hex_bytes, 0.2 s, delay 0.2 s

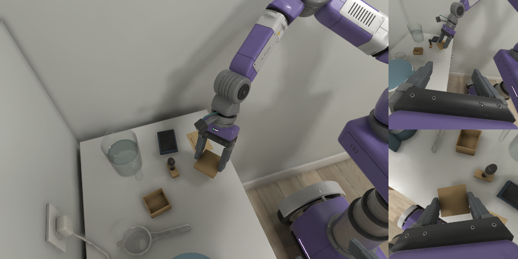R 15 672 430, -26 88 -39, -83 0 55, 67. L 202 505 125, -28 43 85, 96 6 29, 94. Camera 736, -3 78 63, 100 4 0

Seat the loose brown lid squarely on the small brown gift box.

9A08458876E183E92F4D8800800801800800800000
